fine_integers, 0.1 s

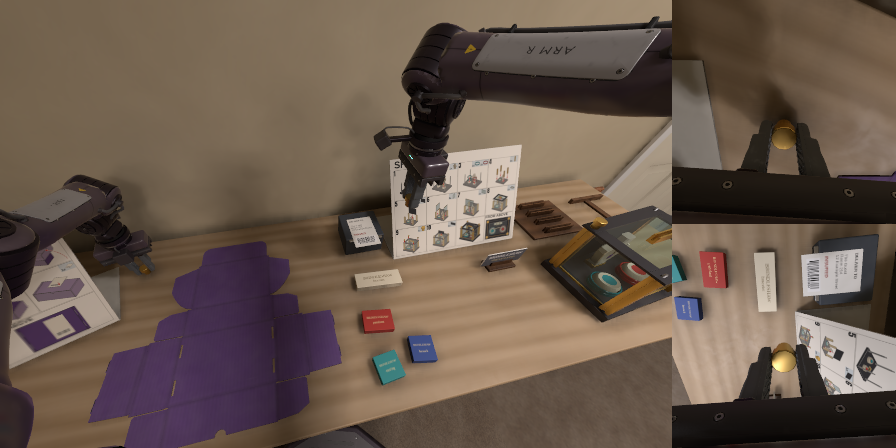R 579 -140 277, 0 0 -100, 97 25 0, 23. L 525 587 22, 0 -1 -100, 50 -87 0, 23. Base. Head 3 46. Camera 138 7 639, 69 3 -72, 5 -100 0
57880,-13961,27656,-19180,-24846,9,2323,52514,58658,2243,30294,8142,-73,2331,0,0,0,515,7969

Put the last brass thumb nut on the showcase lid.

57867,-13960,27678,-19178,-24841,-5,1430,52478,58616,3270,30259,8555,-67,1433,1,3,2,537,7969
